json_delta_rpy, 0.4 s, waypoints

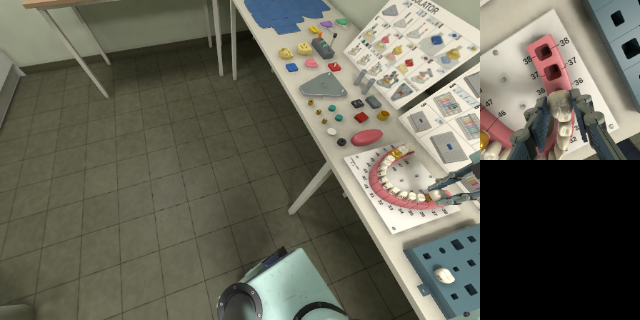R 527 80 101, 0 0 -100, -48 -88 0, 30. Base. Camera -47 193 614, 24 43 -87, 87 -49 0

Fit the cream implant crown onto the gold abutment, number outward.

{"arm": {"position": {"x": 0.0, "y": -0.1, "z": -12.9}, "rotation": {"roll": -0.3, "pitch": -0.4, "yaw": 0.0}, "grip": 0.16}, "base": {"forward": 0.0, "left": -0.2, "turn_left": 0.0}}
